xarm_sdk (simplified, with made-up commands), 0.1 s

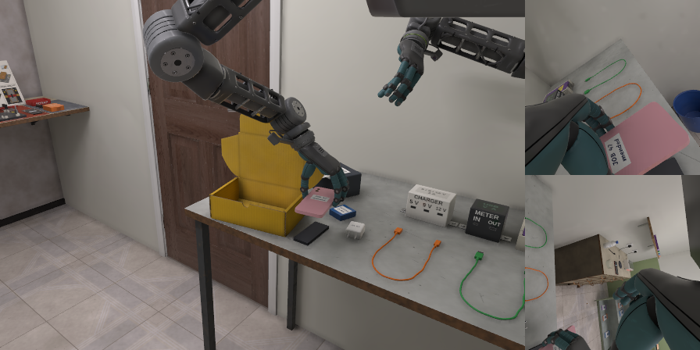R 259 22 356, -3 59 -81, -100 4 6, 96, tips 15 -12 123, 21 106 124, 4 106 125, -13 107 122. L 221 180 110, 1 0 -100, 51 86 0, 65, tips 15 -6 125, 21 -86 125, 4 -86 125, -13 -86 122. Base. Camera -682 371 539, 93 -4 -37, -5 -100 0
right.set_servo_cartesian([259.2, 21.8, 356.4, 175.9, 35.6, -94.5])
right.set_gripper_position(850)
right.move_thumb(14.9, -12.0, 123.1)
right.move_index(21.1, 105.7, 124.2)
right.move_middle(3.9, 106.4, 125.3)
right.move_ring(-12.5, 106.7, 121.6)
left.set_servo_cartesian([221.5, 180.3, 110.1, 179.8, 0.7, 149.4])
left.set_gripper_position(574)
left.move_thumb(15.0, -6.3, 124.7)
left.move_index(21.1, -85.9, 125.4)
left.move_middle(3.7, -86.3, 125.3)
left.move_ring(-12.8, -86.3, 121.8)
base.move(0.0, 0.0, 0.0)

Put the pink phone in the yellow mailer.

right.set_servo_cartesian([259.3, 21.7, 356.4, 175.9, 35.6, -94.5])
right.move_ring(-12.6, 106.7, 121.6)
left.set_servo_cartesian([214.9, 192.7, 128.1, 180.0, 0.2, 163.0])
left.set_gripper_position(443)
left.move_thumb(14.6, -28.3, 122.7)
left.move_index(21.1, -74.7, 124.7)
left.move_middle(3.9, -79.0, 124.4)
left.move_ring(-12.7, -82.9, 121.8)
base.move(0.0, -0.2, 0.0)
